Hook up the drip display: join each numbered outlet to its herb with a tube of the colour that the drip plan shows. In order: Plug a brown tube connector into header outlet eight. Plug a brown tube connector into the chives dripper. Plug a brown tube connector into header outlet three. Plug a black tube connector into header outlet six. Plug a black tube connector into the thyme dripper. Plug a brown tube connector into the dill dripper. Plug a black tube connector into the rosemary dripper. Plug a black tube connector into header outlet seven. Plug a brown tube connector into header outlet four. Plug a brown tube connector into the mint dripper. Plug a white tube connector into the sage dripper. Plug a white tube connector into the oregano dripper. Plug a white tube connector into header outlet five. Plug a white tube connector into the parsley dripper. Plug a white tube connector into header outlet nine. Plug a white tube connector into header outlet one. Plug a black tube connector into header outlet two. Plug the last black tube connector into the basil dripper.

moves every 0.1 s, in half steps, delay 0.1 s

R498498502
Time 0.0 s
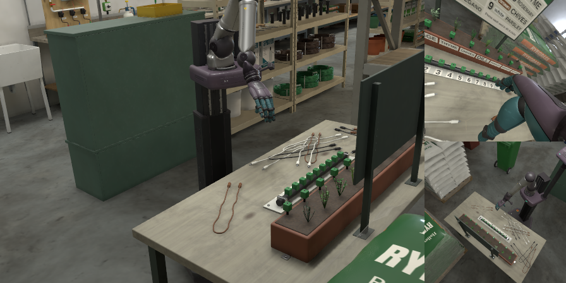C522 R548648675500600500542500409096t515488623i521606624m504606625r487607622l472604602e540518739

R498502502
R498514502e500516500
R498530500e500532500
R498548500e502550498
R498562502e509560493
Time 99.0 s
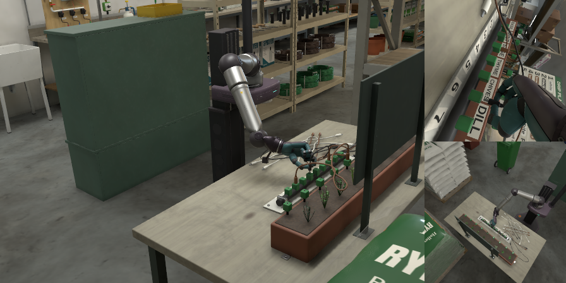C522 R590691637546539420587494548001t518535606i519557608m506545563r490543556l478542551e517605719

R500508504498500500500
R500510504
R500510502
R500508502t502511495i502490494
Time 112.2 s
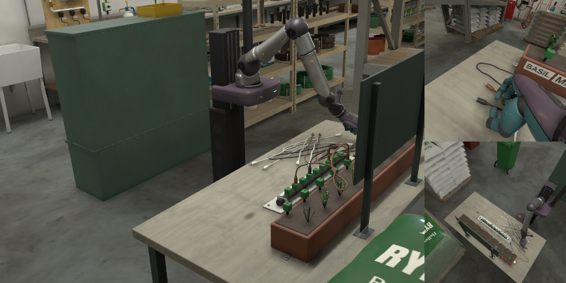C522 R664701747522591536585500447006t517531606i518561607m506544574r490540566l479539559e592576747

R530532525502502500500t500501501i499502501l501500500
R534538527502504500500l500500501
R528536524m499500500l500500501
R521534518
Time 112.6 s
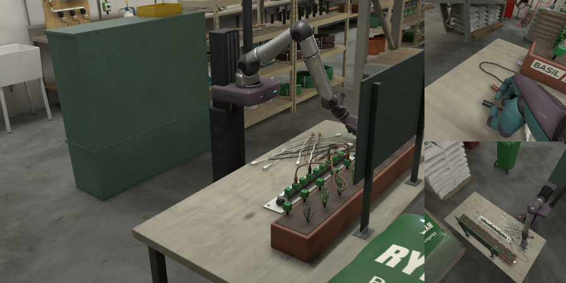C522 R669706751523590536584501446006t517532607i518562608m507544574r490540566l479539560e597579749

R511532511
R506528504
R500524502
R498520500
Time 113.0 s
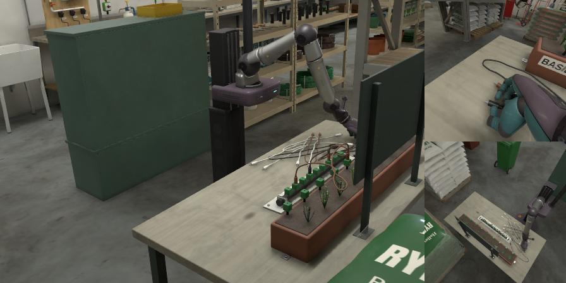C522 R671711752523590536584501446006t517532607i518563608m506544574r490540566l479539560e602584751

R498514500
hold
hold
hold
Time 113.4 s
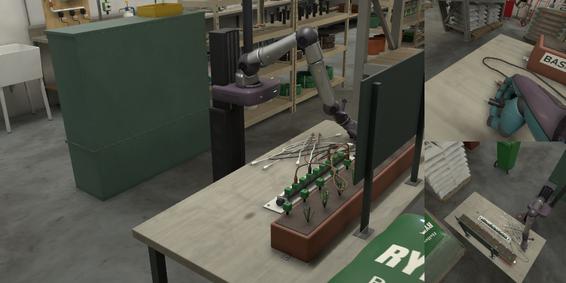C522 R671714752523590536584500446006t518532607i518563608m506544574r490540566l479539560e603586751

hold
Rt500499500
hold
R496498500
hold
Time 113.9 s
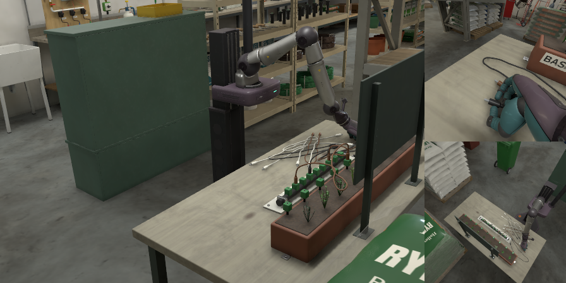C522 R671714752523590536584500446006t518531606i518562608m506544574r490540566l479539560e603586751

R496496500
hold
hold
hold
hold
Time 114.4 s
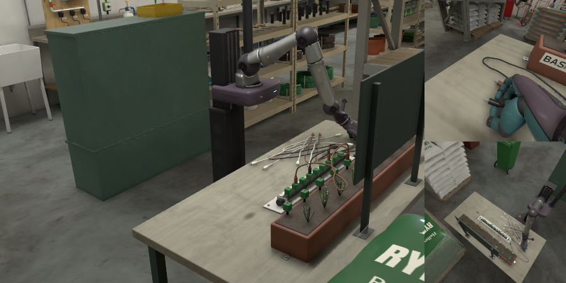C522 R671713752523590536584500446007t518531606i518563608m506544574r490540566l479539560e603586751

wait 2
Rt500505500i501495500
hold
Ri501495500
Rt500498499i500499499
R498498502t501504497i501493496m500500499r500501499l500500499
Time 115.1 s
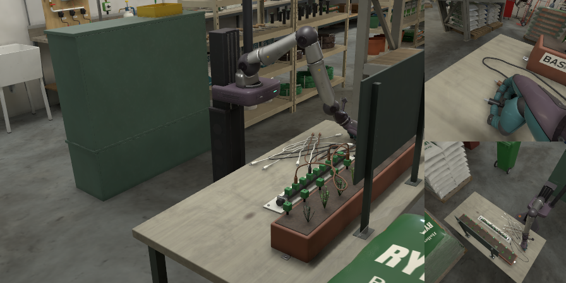C522 R671713752523590536584500446002t518535607i519559609m506544574r490540566l479539560e603586751

Rt501512493i502487492m501500497r500500497l501500497
Rt502517491i503484490
R498498500t502516491m500500497r500500497
Rt502517490i504484490m500500497r500500497l501500497
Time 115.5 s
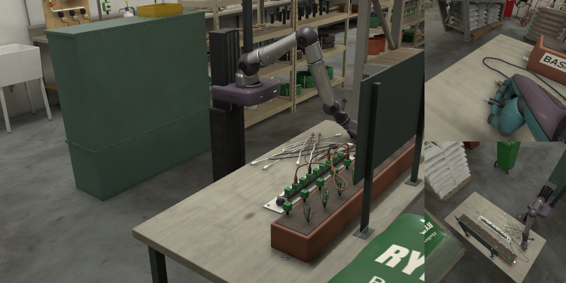C522 R671713752523590536584500446000t518535605i519557607m507544571r490540563l479539557e603586751

Rm500500497
Rm500500497r500500497
Rm500500497r500500497l500500498
hold
Rm500500497r500501498l500500498
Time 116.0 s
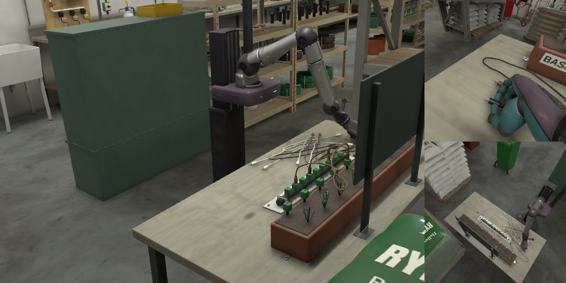C522 R671713752523590536584500446000t518536605i518557608m507544567r490540559l479539554e603586751

R498496500
R498482500
R498464500i504483489m500501499r499501499l500501499
R496440498
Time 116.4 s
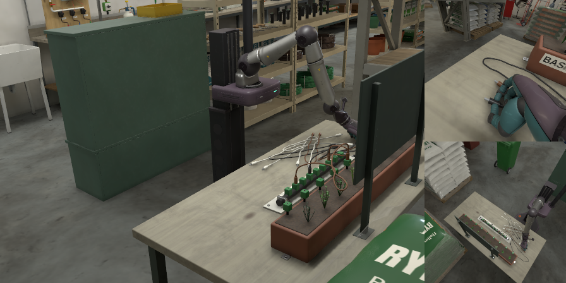C522 R671712752523590536584500446000t518536605i518557608m507544564r491541558l479539552e603585751

R494418496498498500500
R489394491494496500500m500501499r500501499l500501499
R483376483488492499500
R478364478480484500500
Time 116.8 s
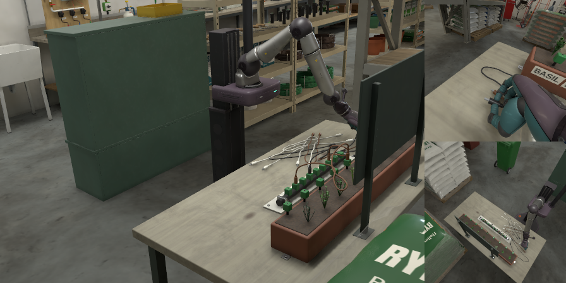C522 R670696751523591534585499447000t518536606i518557608m507545563r490542556l478541551e594572752

R472362474472480500500
R465366463466476499500
R458376452460474499500e398426518
R447392437458476499500e399440512
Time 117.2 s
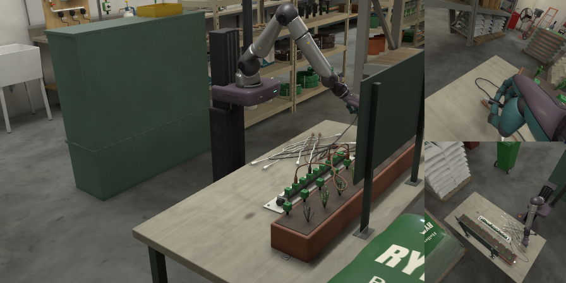C522 R666677746520595522590491457000t518536606i518557608m506545562r490542556l478541551e582561755

R438410425456476496500e407452512
R427432414456478496500
R422450405456478496500
R420466403454480498500
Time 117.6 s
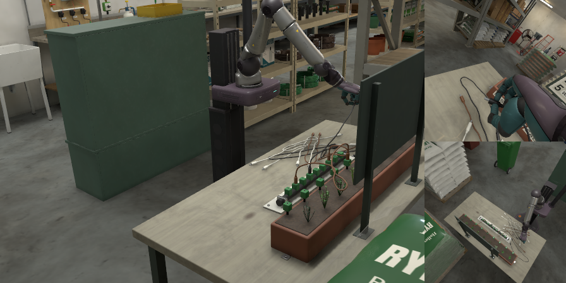C522 R655662731520598498595480474000t518536606i518557608m506545562r490542556l478541551e564551758

R420474401454480498500
R420476401454482500500
R420476399454482500500
R418476399452484500500
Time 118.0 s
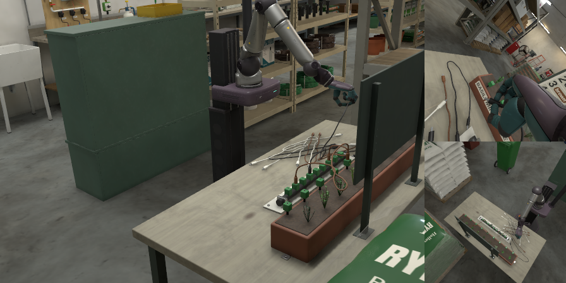C522 R642658714522594475596475491000t518536606i518557608m506545562r490542556l478541551e559548761

R420478401452484500500
R420478401452484502500
R422478401454484502500
R424478399453482504500
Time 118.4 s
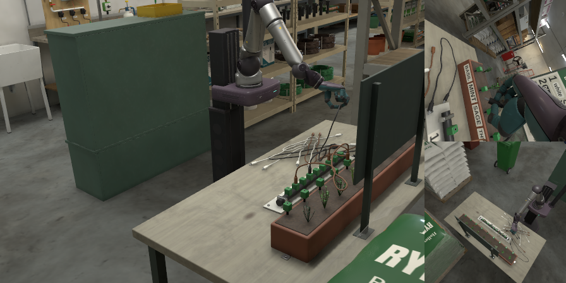C522 R631654699524586455597475505000t518536606i518557608m506545562r490542556l478541551e556547761

R430478396453482504500
R447482391453482504500
R467486385453482504500
R496490381453480504500
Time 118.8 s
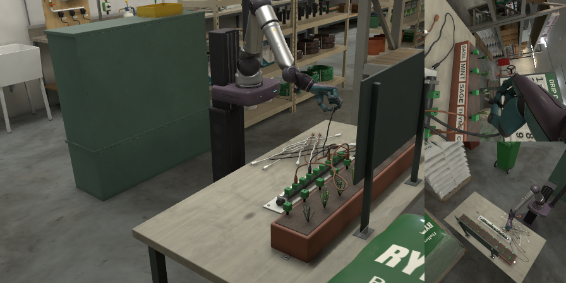C522 R620651681528573437596481520000t518536606i518557608m506545562r490542556l478541551e554549757

R522494381453478504500
R548498386455478504500
R565504393455476504500
R575514400461478505500t501516491r500501500l500501500
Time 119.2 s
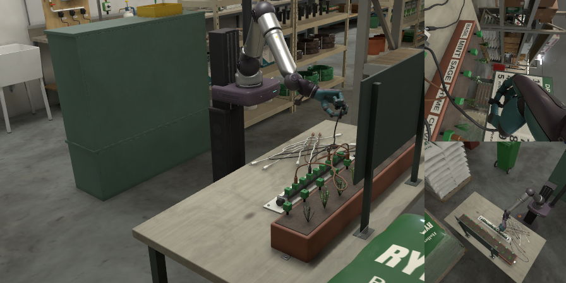C522 R626649658535554424592492537000t518536606i518557608m506545562r490542556l478541551e557559744

R574528406466480503500
R558550427476484502500
R540568451484490501500
R520574476490494499500
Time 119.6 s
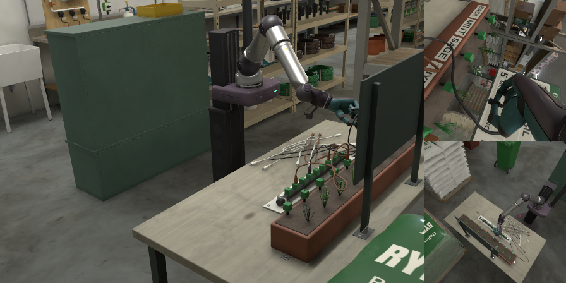C522 R636654646542543420589500547000t518536606i518557608m506545562r490543556l478542551e562570735

R509568493
R502556498e500544472
R500546500e498534478
R500538502
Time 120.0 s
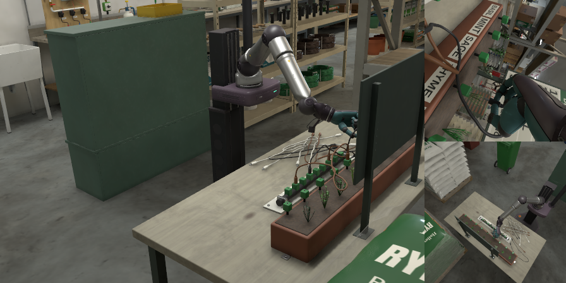C522 R638665643544541420588501548000t518536606i518557608m506545562r490543556l478542551e564579729

R500530502
R500520502
hold
R498502502
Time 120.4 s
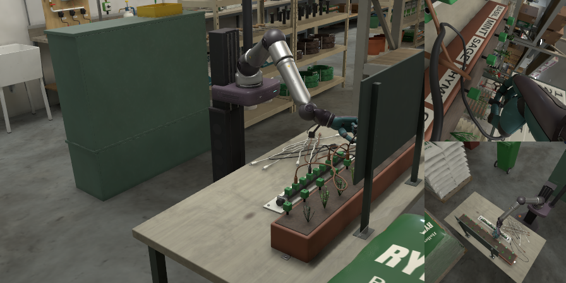C522 R638670643543540420588501548000t518536606i518557608m506545562r490543556l478542551e564583726

hold
hold
hold
R500504502493500493500
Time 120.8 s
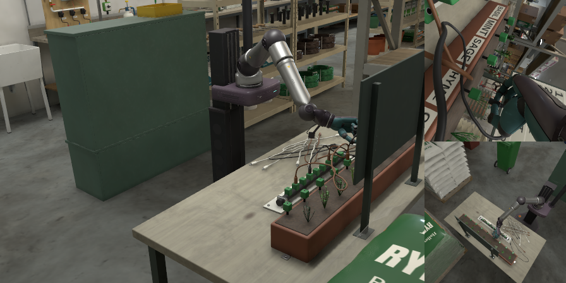C522 R638670643543540420588501548000t518536606i518557608m506545562r490543556l478542551e564584726

R502512502485500487500
R500514502
R500512502491500491500
R500508502
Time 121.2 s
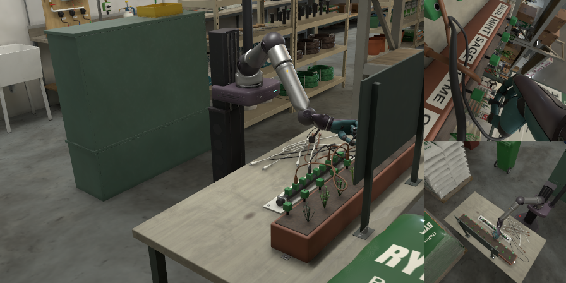C522 R638672643545533417588500548000t518536606i518557608m506545562r490543556l478542551e563586724

R498508504
R498508502
R498510502
hold
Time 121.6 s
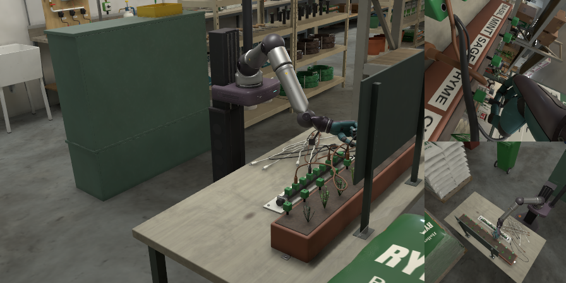C522 R638673643546532417588499548000t518536606i518557608m506545562r490543556l478542551e563588724

hold
hold
hold
R500502500
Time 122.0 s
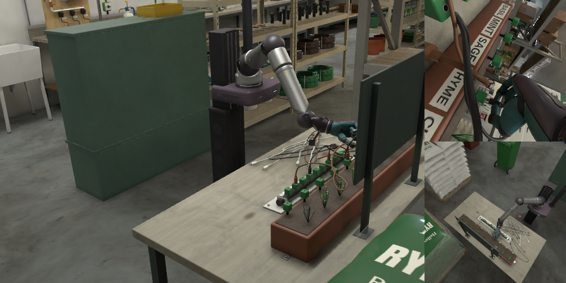C522 R638674643546532417588499548000t517536606i518557608m506545562r490543556l478542551e563588723

R500502498
R500508500
R498514500
R498520502500500498500
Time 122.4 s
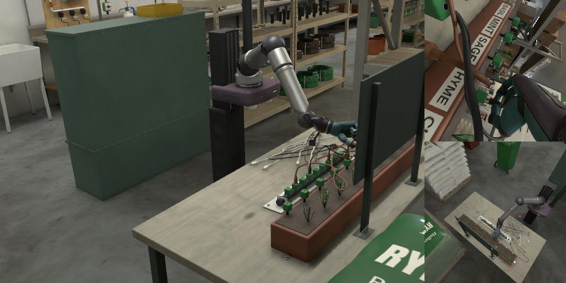C522 R638674643546532417588499548000t517536606i518557608m506545562r490543556l478542551e563589723

R498522502
R498522502
R496520504502500500500
R496520504
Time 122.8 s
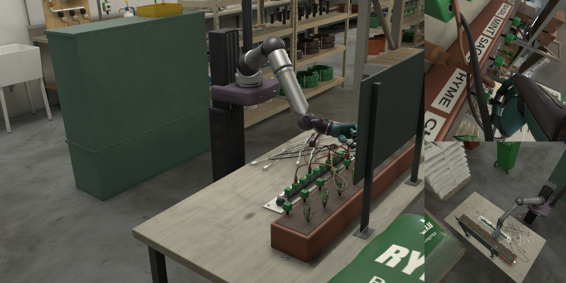C522 R638675643546531417588498548000t515536605i518558608m506545562r490543556l478542551e563590722

hold
R496514504
R496512506
R496512506502500500500
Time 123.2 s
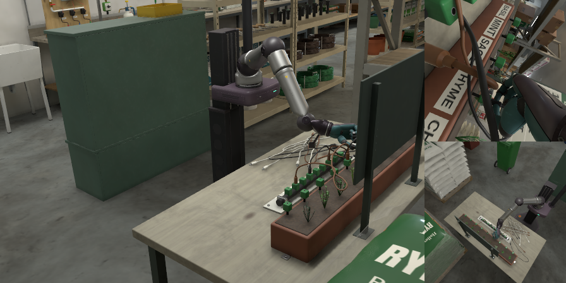C522 R638676643546531417588497548000t516536605i518558608m506545562r490543556l478542551e563591722

hold
hold
hold
R496506504
R496502504t503512494i503486492
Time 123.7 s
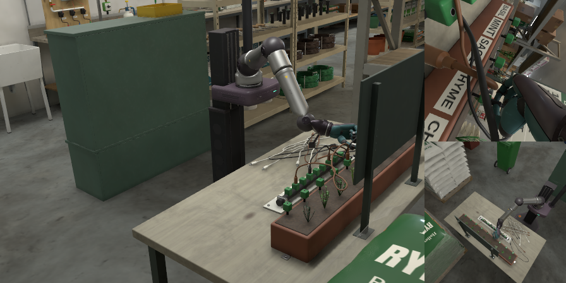C522 R638676643547532417588497548000t516536605i518558608m506545562r490543556l478542551e563591722

R496500504t501504498i501495498
Rt500499500i500501500
Rt500496501i500503500
Rt500495501i500505499
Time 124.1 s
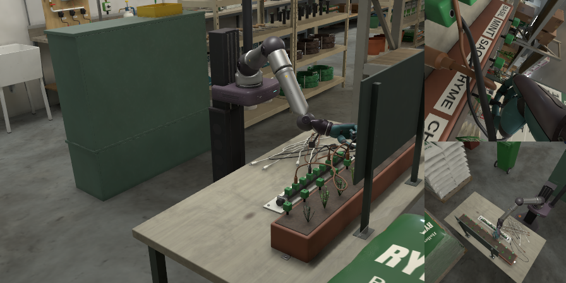C522 R638676644546532418588497548003t516535606i518559608m506545562r490543556l478542551e563590722

hold
Rt500499499i499503500m500500501
Rt501499499m500499505r500498504l500500503
R498498504t501499500m500499506r500499504l501498505
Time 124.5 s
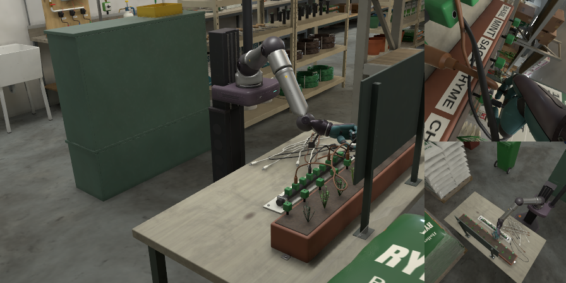C522 R638676643546532418588497548008t516531606i518563608m506545563r490543556l478542551e563590722

R495498512m500500506r500498507l501497506
R488496523t501499501m500500506l500499503
R481492537m500499505r500499505l500500502
R474484546m500499504r500500502l500500502
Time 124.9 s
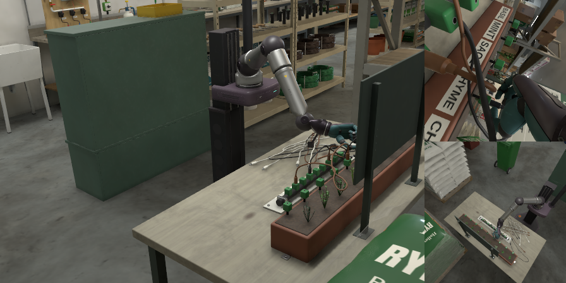C522 R637676645546532418588497548009t517530607i518564608m507544571r490540563l478540557e562589723

R472464550r500500502
R472442552
R476424544e475428538
R481422537l501500501
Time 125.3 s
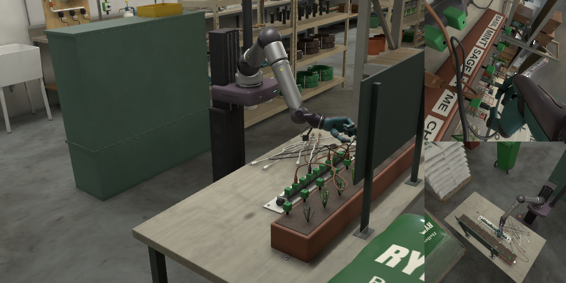C522 R633670653546532417588497548009t517530607i518564608m507543574r490540566l478540559e560582726

R488442523
R493466513
hold
R498496502
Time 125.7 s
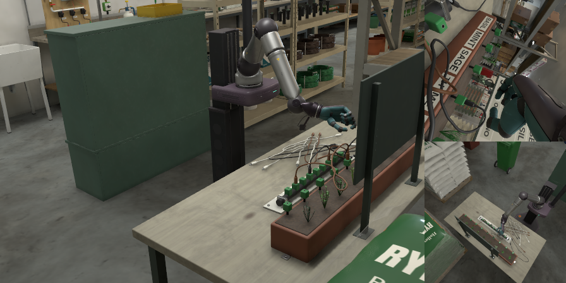C522 R631661657546532417588497548009t517530607i518564608m507543574r490540566l479540560e557572731

hold
hold
R487498511t500502499i500498499
R474498524t501505498i501496498m500500498r500500498l500500498
R455498540t500502499i500499499m500500501r499500500l500499500
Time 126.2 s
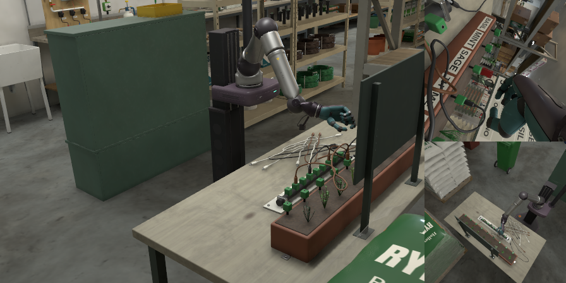C522 R629661658546532418588497548006t517531606i518562607m507543573r490540566l479540559e556571732

R439498555t500503499i500497499m500500499r500500499l500500499
R422498570t500498501i500501501m500500502r500500501l500500501
R411498581
R407498583t500498501
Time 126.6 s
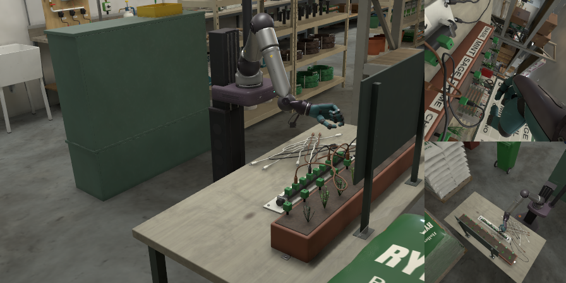C522 R620661666546532417588497548004t518533606i518561607m507543574r490540565l479539559e553567735

R415498575
R441500553
hold
hold
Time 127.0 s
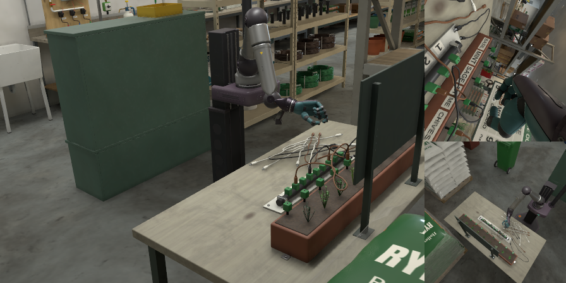C522 R607661678546532417588497548006t518531606i518562608m507543575r490540566l479539559e547562739

hold
hold
B500499500
R498498502 B500493500
